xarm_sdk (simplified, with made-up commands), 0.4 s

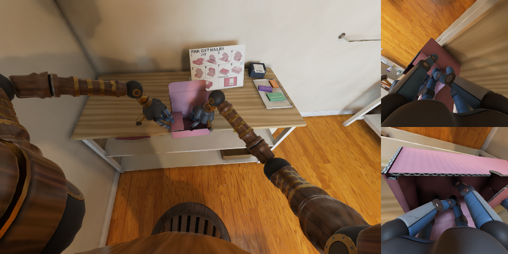R 689 55 829, 13 35 -93, 33 87 37, 0, tips 0 27 160, 37 7 190, -1 36 190, -32 4 189. L 622 235 889, 10 -38 -92, -23 89 -39, 0, tips 0 -27 161, 32 -5 190, -1 -36 191, -24 -4 188. Base. Head 8 55. Camera 105 11 1608, 57 8 -82, 14 -99 0
right.set_servo_cartesian([689.4, 55.4, 829.3, 158.3, 0.1, 159.0])
right.set_gripper_position(0)
right.move_thumb(0.0, 27.5, 159.7)
right.move_index(36.6, 6.6, 189.9)
right.move_middle(-0.8, 36.1, 190.3)
right.move_ring(-31.8, 3.6, 188.7)
left.set_servo_cartesian([621.5, 235.2, 888.8, -156.9, -0.2, -165.5])
left.set_gripper_position(0)
left.move_thumb(0.0, -26.8, 161.0)
left.move_index(31.8, -5.3, 189.6)
left.move_middle(-1.3, -36.0, 190.6)
left.move_ring(-23.9, -3.6, 188.2)
base.move(0.0, 0.0, 0.0)
head.move(8.0, 54.9)

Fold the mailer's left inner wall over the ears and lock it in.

right.set_servo_cartesian([689.6, 56.5, 818.8, 158.9, -0.1, 158.9])
right.move_thumb(0.0, 27.8, 159.8)
right.move_index(39.7, 1.9, 190.9)
right.move_middle(-0.8, 32.7, 189.5)
right.move_ring(-48.2, -2.5, 191.6)
left.set_servo_cartesian([622.1, 232.2, 881.2, -172.0, -0.1, -165.4])
left.move_thumb(0.0, -28.8, 159.4)
left.move_index(32.0, -5.1, 189.5)
left.move_middle(-0.7, -25.4, 187.4)
left.move_ring(-31.8, -3.8, 189.4)
base.move(-0.1, 0.1, 0.0)
head.move(8.2, 54.9)
